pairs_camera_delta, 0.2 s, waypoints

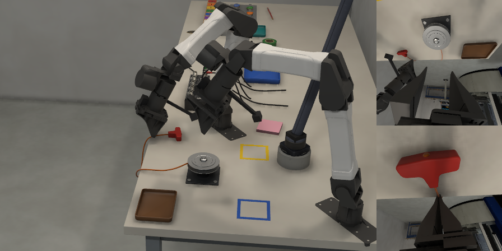R -111 28 2042, -45 81 37, 17 48 -86, 2. L 57 3 1750, -49 65 58, -41 42 -81, 54. Camera 1037, 1 -87 -49

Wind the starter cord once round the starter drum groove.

R: position x=-5 y=-22 z=-12 rotation rx=-0.1 ry=+0.2 rz=+0.6 grip=-2 | L: position x=-6 y=-19 z=+17 rotation rx=-1.7 ry=+4.0 rz=+6.0
